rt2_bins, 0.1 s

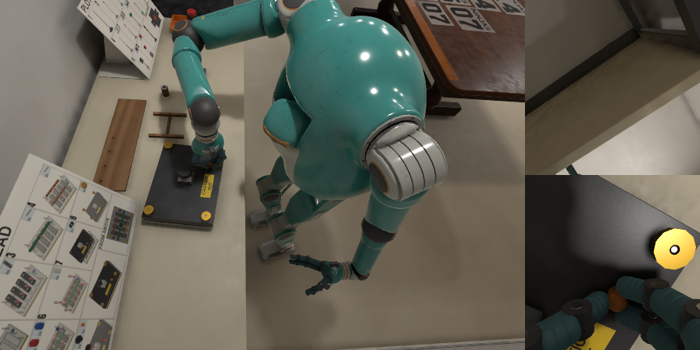R 326 -51 823, 0 0 -100, -99 -16 0, 3, tips 0 -10 145, 12 11 146, -12 9 146. L 102 323 610, 97 -19 14, 7 81 58, 126, tips 0 75 145, 12 -74 147, -12 -74 147. Base. Camera 380 392 1544, -24 -44 -86, -95 30 12

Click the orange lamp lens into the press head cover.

0 128 128 130 128 128 128 255 128 128 128 128 128 128 128 128 128 128 128 128 128 128 128 0 128 128 128 128 128 128 128 128 128 128 128 128
